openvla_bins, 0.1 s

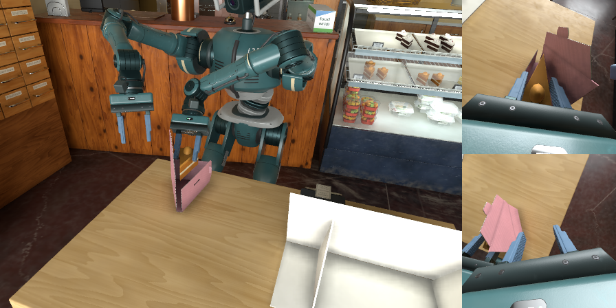R -263 -44 871, 7 99 11, -97 10 -23, 56. L -132 6 916, -13 96 -24, -99 -10 10, 44. Base. Camera 602, 4 -86 -51

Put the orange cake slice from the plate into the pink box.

128 128 128 128 128 128 131 128 138 134 128 128 128 98 128 128 128
